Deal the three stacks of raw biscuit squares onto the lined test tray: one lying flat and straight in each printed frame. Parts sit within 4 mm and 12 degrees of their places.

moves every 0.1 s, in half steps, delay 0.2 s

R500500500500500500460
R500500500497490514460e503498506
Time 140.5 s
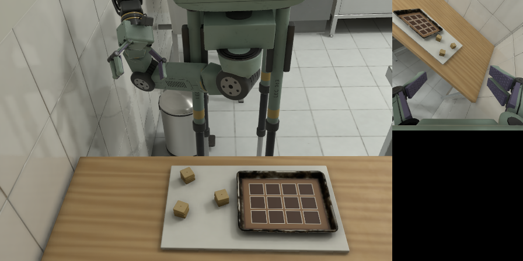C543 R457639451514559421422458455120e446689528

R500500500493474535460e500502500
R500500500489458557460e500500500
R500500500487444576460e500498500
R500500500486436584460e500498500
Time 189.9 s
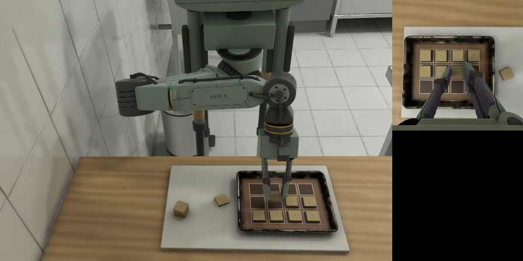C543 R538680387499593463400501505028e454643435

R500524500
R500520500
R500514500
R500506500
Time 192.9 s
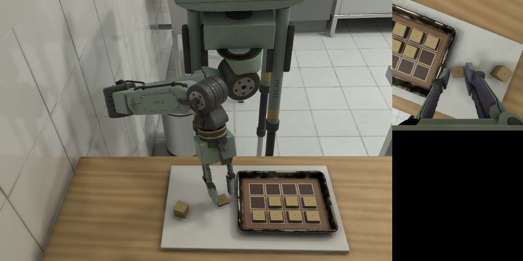C543 R505683389511595469406501466035e437667460

R500508500
hold
hold
R500500500500500500491
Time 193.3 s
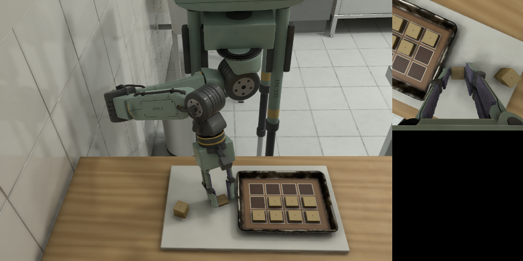C543 R505686389512594469406500465035e437669461

hold
hold
hold
hold
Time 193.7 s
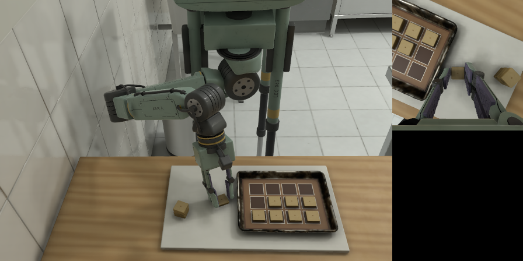C543 R505686389512594469406500465029e437669461

hold
R500490500
R500472500
R510458499500508500497e507454487
R530456497500520500500e514430477
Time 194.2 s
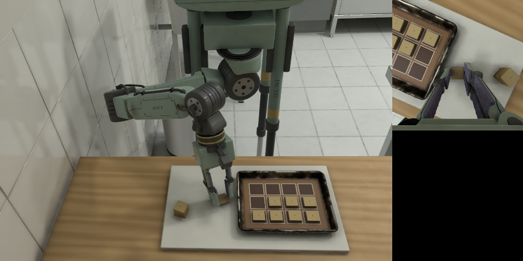C543 R505682389512594469406500465028e438667460

R556468495500530502500e520404474
R577482490500536500500e532400459
R577498490500534500500e539422448
R570510493500532500500e539446446
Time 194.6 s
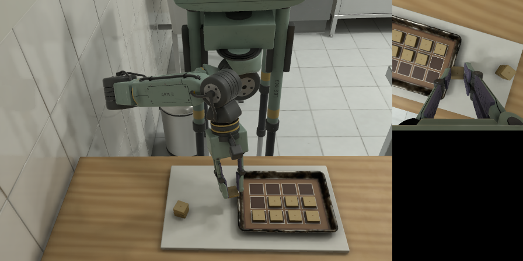C543 R516676388505595468401500484028e442649454

R548518495498526500500e530466461
R528518497498520498500
R512512499500512498500
hold
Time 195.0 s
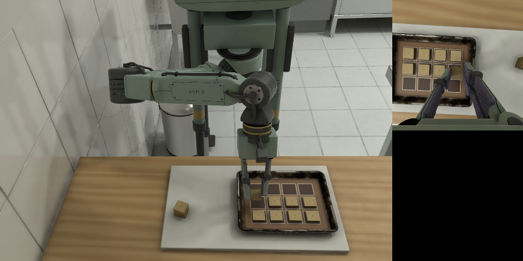C543 R527679387498594467400500504028e448641446

R500502500
hold
hold
R500510500500498500500
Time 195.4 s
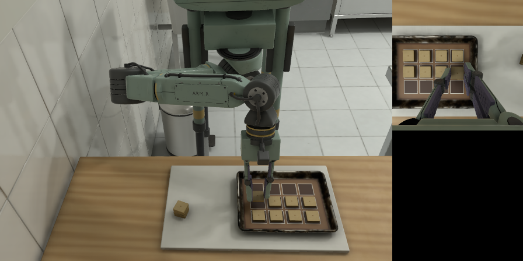C543 R527680387498594467400500506028e449641445

R500522500500496500500
R500526500
R500522500
hold
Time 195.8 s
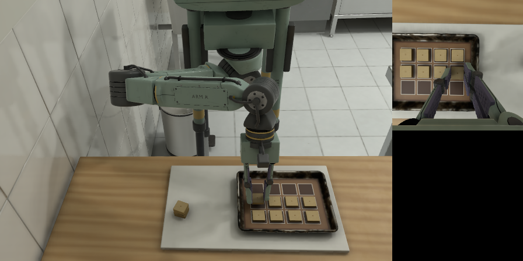C543 R527683387499594467400500504028e448643445

hold
R500500500
hold
R500500500500500500503
hold
R500496500
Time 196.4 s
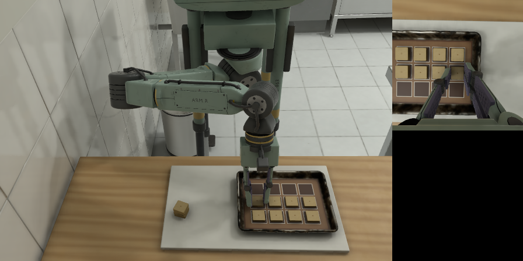C543 R527685387499594467400500504028e448644445

R500480500
R496462500500502500500e503480508
R480450498498508500500e500474518
R457448496498516500500e495476529
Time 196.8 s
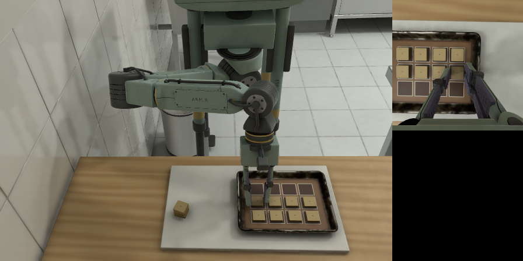C543 R527682387499594467400500504031e448642445

R431458493498520500500e482490544
R410470489498522500500e475504553
R400482488498520500500e471512557
R399490490498520502500e473514557
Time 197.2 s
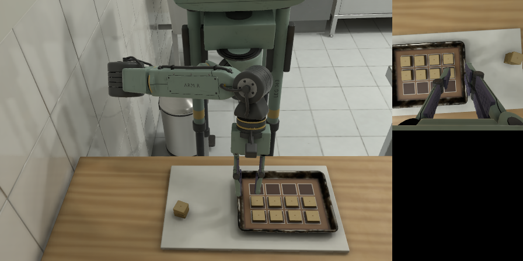C543 R516672386495594466401500516031e445640454

R397498490496520502500e477518554
R399506490496522502500e479520552
R410510489498520500500e484516542
R429516493498518500500
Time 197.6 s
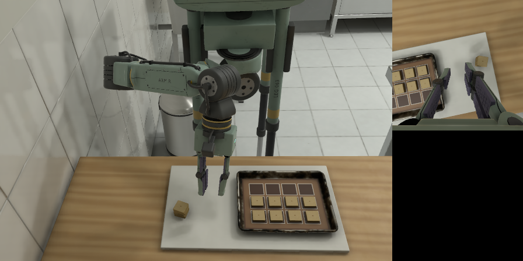C543 R495671383489593465405500530031e440643466

R457518494498514502500
R476518496498510502500
R492510499
hold
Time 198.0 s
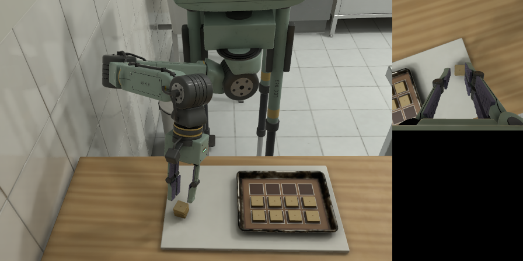C543 R482674382485593466409500541031e438646470

hold
hold
R500514498500500500508
R502526498
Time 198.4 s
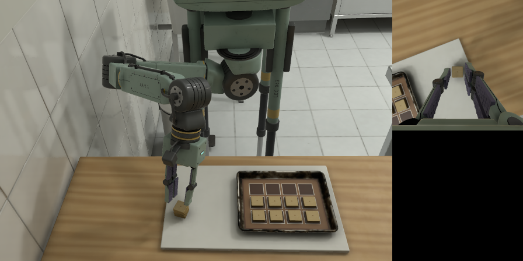C543 R481675382485593466409500542031e438647470

R502528500
R500520500
R500512500
hold
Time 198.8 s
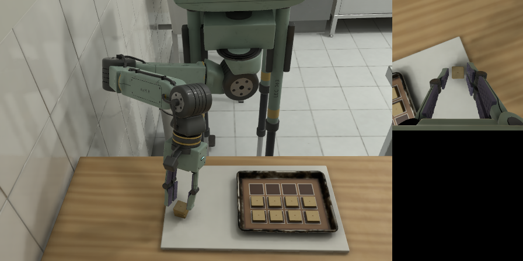C543 R481679382485593466409500542039e437649470

hold
hold
R500500500500500500487
hold
hold
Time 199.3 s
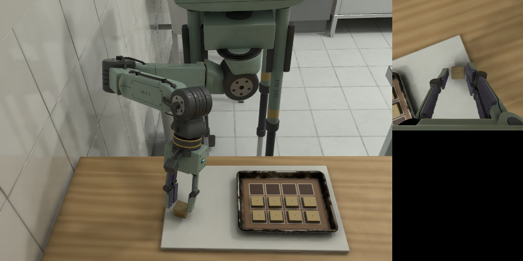C543 R481681382485593466409500542038e437650470

hold
hold
hold
R500490500500500500497
R500476500e504484500
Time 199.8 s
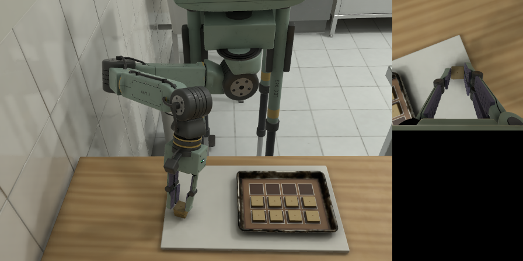C543 R481681382485593466409500542028e437650470

R517470504500496500500e507478493
R549472509500490502500e510474481
R582480514500486502500e515472466
R598488519500486500500e520474456
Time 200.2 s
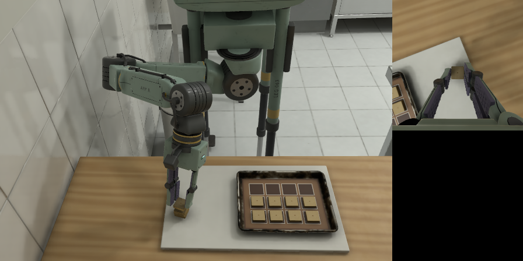C543 R484676382485593465408500540028e438646469

R610494519500486498500e525472447
R615496521500486500500e528470441
R613500521500486500500e534468438
R613502521502486498500e540468436
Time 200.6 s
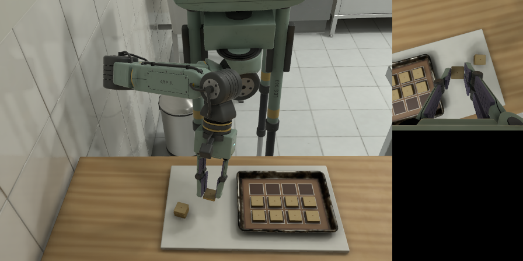C543 R505673386488593464405500531028e443640458

R612504519502486498500e548468431
R612506519500486498500e554470430
R615508521500484500500e561474426
R613512521500484500500e568498411
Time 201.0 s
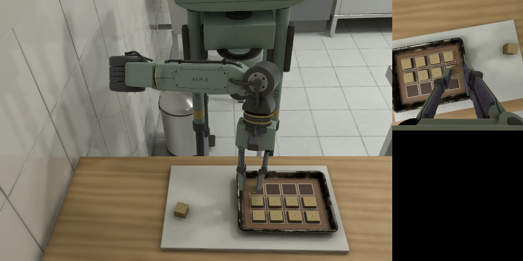C543 R529674390492593463402499521028e453632444

R602514518500486498500e566506417
R588518516502488498500
R561518512500490498500
R539520508500492498500
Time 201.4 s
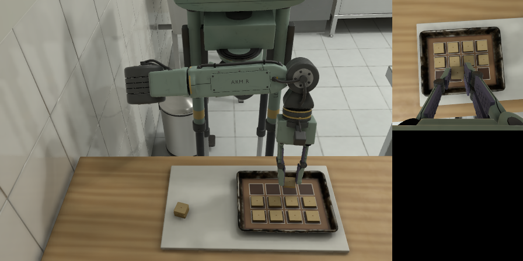C543 R552677394495593463401499511028e467631427

R518514504500494500500
hold
hold
R498500500500500498500
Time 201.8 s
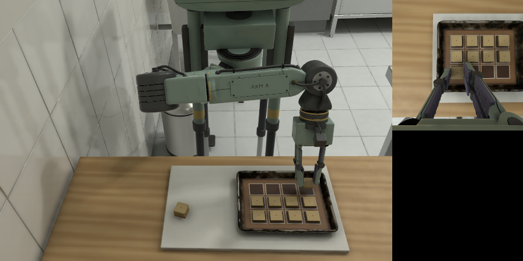C543 R559680396497593463400499505028e471631424

hold
R500500498
hold
R500502500
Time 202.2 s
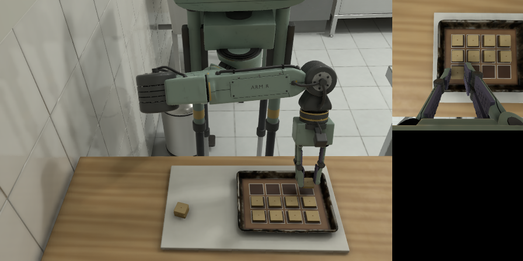C543 R559680396498593462400500505028e471631424

R500510500500498500500
R500520500
R500524500500498500500
R500520500
